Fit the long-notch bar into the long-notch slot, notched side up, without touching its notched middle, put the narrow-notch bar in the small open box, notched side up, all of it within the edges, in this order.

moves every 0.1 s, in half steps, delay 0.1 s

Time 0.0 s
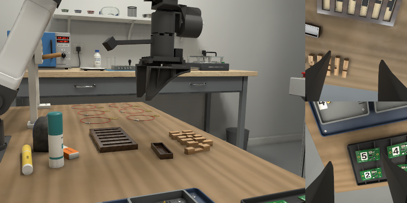C509 R549524282497600499465500594075 L498526421498600499465500594075

hold
L512504492500512500500
L530510479502532498497
L549518462502554498500
L562524446502568500500
L566528438502576500500
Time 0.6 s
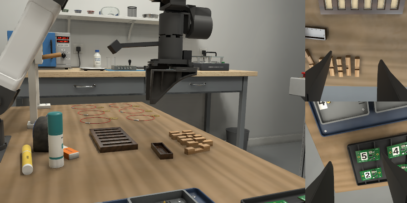C509 R549524282497600499465500594075 L504528416499600500488500599072

L564528436502576502500
L562530436502576502500
L568532437502578502500
L563534442502578500500
L560532449502574498500
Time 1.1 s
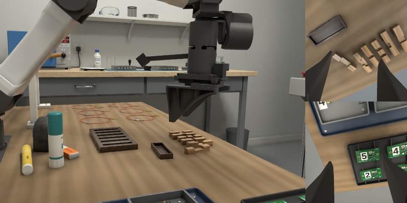C509 R549524282497600499465500594075 L519534401499600502549499587072

L543532461502566500500
L529534475504552503500
L515534484502536502500
L508530491502520500500
L501522496
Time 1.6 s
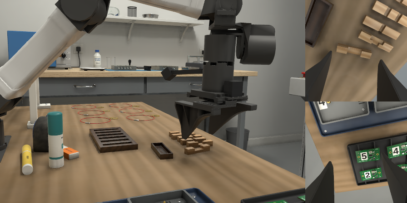C509 R549524282497600499465500594075 L527541394500600504581498558072

L498514498
hold
L502502500500502500500
hold
hold
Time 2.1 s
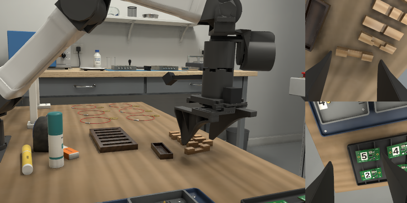C509 R549524282497600499465500594075 L527543394500600504582498557072

L501504496
L500510498498500500500
L498516498496498499500
L499516494
L499512494498500500500
L500506498498500500500
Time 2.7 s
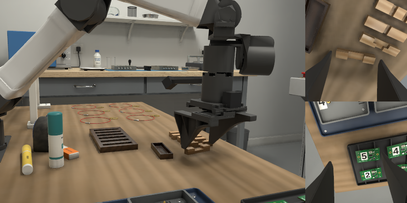C509 R549524282497600499465500594075 L527546393500600502582499557072

hold
L500502498
hold
hold
L500502498500500500482
hold
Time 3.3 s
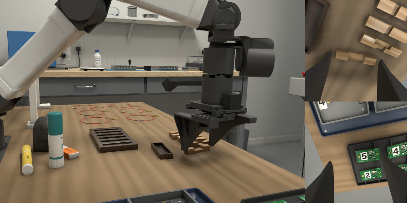C509 R549524282497600499465500594075 L527547393500600502582499557071

hold
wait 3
L500504500498500500490
hold
hold
hold
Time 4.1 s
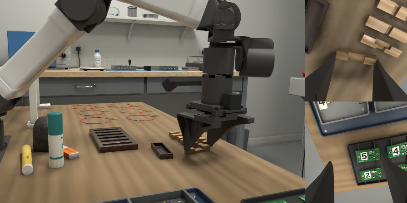C509 R549524282497600499465500594075 L527547393500600502582499557059

L498498500
L496478501
L491458505498502498500
L475448514496504497500
L457450527495506495500
L433460535494508497500
L416470538494510499500
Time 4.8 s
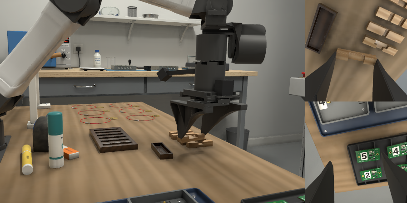C509 R549524282497600499465500594075 L521539397501600500584499555059

L409484535494510501500
L407494535494510501500
L407498535494510501500
L407498535494510499500
L407500535494510499500
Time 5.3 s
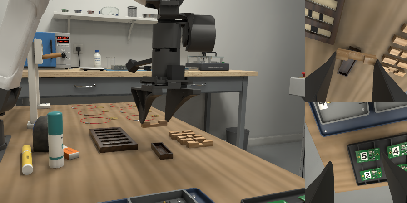C509 R549524282497600499465500594075 L502536405500600496587502549059

L411504533494512499500
L424508529492512501500
L439510524492510501500
L456514517494508499500
L468518511496506499500
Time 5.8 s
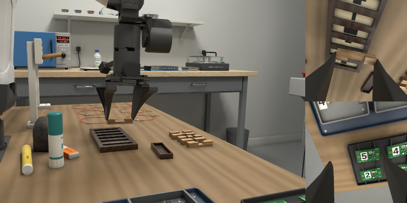C509 R549524282497600499465500594075 L483537412499600491591505541059

L481524505
L491524503498502502500
L496516501
hold
hold
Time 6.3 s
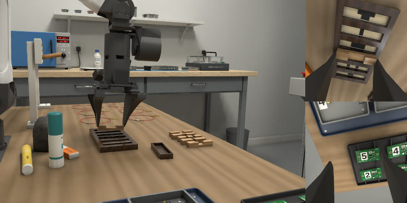C509 R549524282497600499465500594075 L479541414498599489592506538059

hold
L497508504502500502500
L495514507501498504500
L492516511
L494514509
L501512508
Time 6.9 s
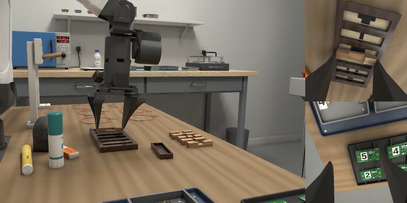C509 R549524282497600499465500594075 L478543415497599489592507539059

L505510505502500500500
L504508499508500499500
L503504496515500496500
L501506496521500496500
L500506498521500496500
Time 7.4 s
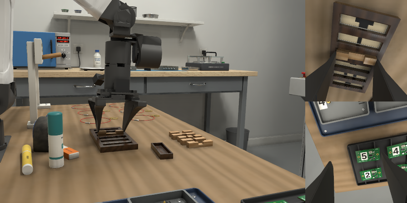C509 R549524282497600499465500594075 L478545415497600494592505539059

L500504500514500498500
hold
L500500500
hold
L500502500502500498513
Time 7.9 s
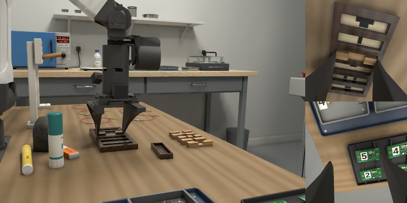C509 R549524282497600499465500594075 L478545415498600503592500539059

hold
hold
hold
L500496500
L505480497500500500500
L511462494
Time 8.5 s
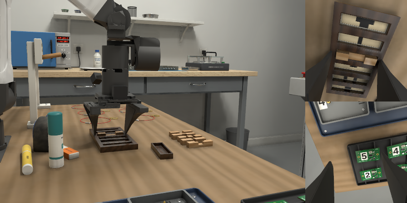C509 R549524282497600499465500594075 L478545415498600503592500539072

L536454494498500500500
L560460492500500500500
L585474490
L598486487
L604494486
